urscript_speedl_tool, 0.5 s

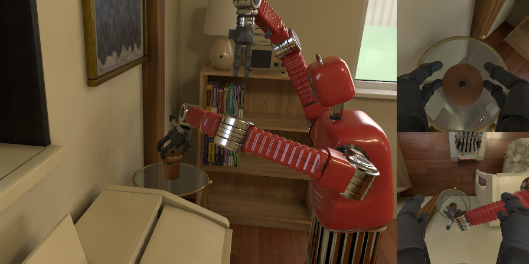R 159 209 1285, 0 100 0, -14 0 -99, 126, tips 18 -74 147, 18 74 147, -18 74 147, -18 -74 147. L -93 576 1420, -34 82 46, 80 0 60, 70, tips 19 43 146, 18 -43 146, -18 -46 146, -18 46 146. Camera 1432, 1 33 95, 100 -3 0

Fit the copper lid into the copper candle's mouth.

speedl(in_tool([0.000, 0.000, 0.000, 0.00, 0.00, 0.00]), a=5) # right
rq_move(0) # right
set_thumb([0.000, 0.000, 0.000]) # right
set_index([0.000, 0.000, 0.000]) # right
set_middle([0.000, 0.000, 0.000]) # right
set_ring([0.000, 0.000, 0.000]) # right
speedl(in_tool([-0.012, -0.004, 0.040, 0.00, 0.00, 0.00]), a=5) # left
rq_move(114) # left
set_thumb([0.000, 0.000, 0.000]) # left
set_index([0.000, 0.000, 0.000]) # left
set_middle([0.000, 0.004, -0.002]) # left
set_ring([0.000, -0.006, -0.002]) # left
